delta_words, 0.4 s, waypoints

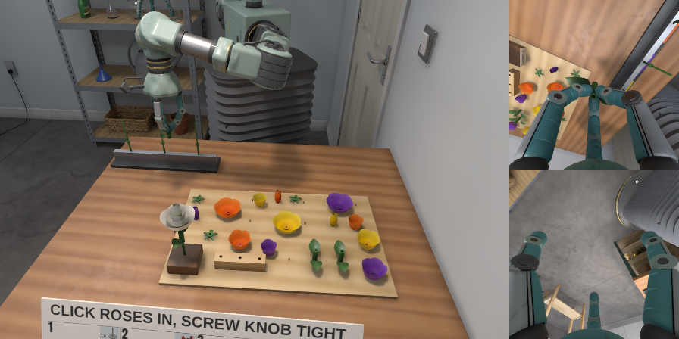R -443 328 1654, 0 100 0, 34 0 -94, 142, tips 0 -82 147, 71 41 147, -71 41 147. L -236 449 831, -1 100 -5, -77 2 64, 6, tips 0 10 146, 10 -6 146, -9 -5 146. Base. Camera 672, 0 58 81, 100 0 0

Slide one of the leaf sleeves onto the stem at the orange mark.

R right 0 tipaway 0 L left 122 up 11 away 109 tipaway 1 ccw 4 close 6t500492496i490505494m511507494 B500500500
